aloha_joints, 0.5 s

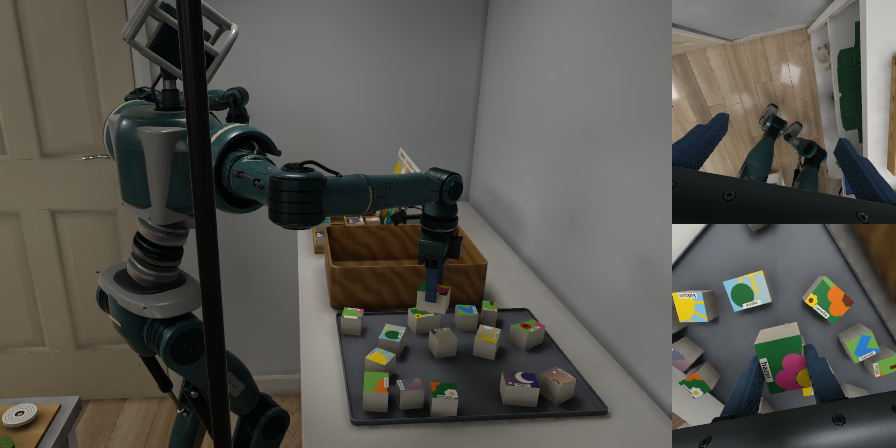R joints 73 115 -79 108 -85 84 -120, 237 -576 135, 0 -1 -100, 92 40 -1, 41. L joints 101 65 -91 121 -81 96 -99, 379 263 190, 0 0 -100, 42 -91 0, 110. Torso joints 401. Base. Camera -568 -1120 630, 66 67 -35, 71 -70 1
[1.771, 1.128, -1.586, 2.104, -1.406, 1.669, -1.724, 1.00, 1.273, 2.004, -1.373, 1.878, -1.487, 1.467, -2.100, 0.37, 0.401, 0.000, 0.000, 0.000]

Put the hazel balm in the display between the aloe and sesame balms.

[1.768, 1.130, -1.589, 2.106, -1.411, 1.664, -1.724, 1.00, 1.319, 1.790, -1.213, 2.079, -1.475, 1.643, -1.447, 0.35, 0.403, 0.000, 0.000, 0.000]
